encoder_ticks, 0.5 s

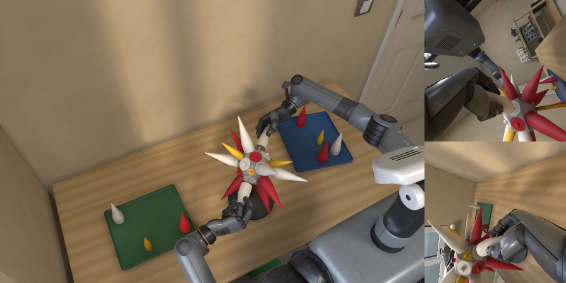R joints 61 38 -53 46 138 -85 30, 612 -95 224, -67 74 1, 56 51 -65, 18, tips 17 26 123, 25 60 125, 6 63 125, -14 43 56. L joints -18 20 10 123 124 -82 -148, 407 125 230, 66 -75 -1, 70 62 -35, 20, tips 16 -27 123, 25 -64 125, 6 -63 125, -14 -43 56. Torso joints 737. Base. Camera -67 445 1253, 56 -27 -78, -47 -88 -3
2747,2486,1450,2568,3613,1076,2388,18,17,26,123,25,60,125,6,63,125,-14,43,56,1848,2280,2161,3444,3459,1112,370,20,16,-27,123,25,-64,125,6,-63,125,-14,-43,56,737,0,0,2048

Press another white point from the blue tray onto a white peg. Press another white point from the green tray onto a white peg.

2748,2484,1450,2566,3613,1075,2387,3,20,47,117,24,50,121,6,52,120,-13,42,56,1855,2279,2154,3442,3453,1118,374,5,21,-54,114,24,-48,120,6,-49,119,-13,-42,57,737,0,0,2048
